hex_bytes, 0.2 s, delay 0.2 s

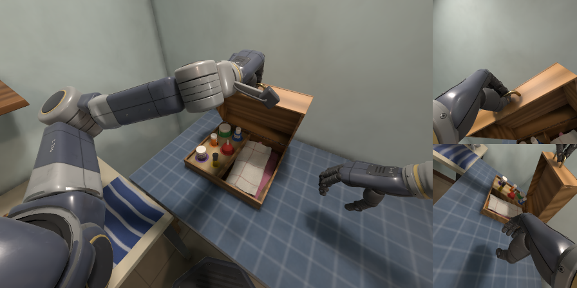R 301 370 169, 0 100 0, -69 0 72, 41, tips 15 19 124, 21 75 125, 4 75 125, -13 75 122, -27 78 109. L 109 189 415, 37 74 57, -40 68 -62, 0, tips 16 -39 124, 19 -50 125, 5 -48 125, -13 -53 121, -28 -51 109. Base. Head 11 46. Camera 533, 0 72 70, 100 0 0

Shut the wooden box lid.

80080080080080080091D8008008008008008008008008008008008008008008008017DC826800800800FFF8008008008008008008008477D08008008008008008007E58057FF800800
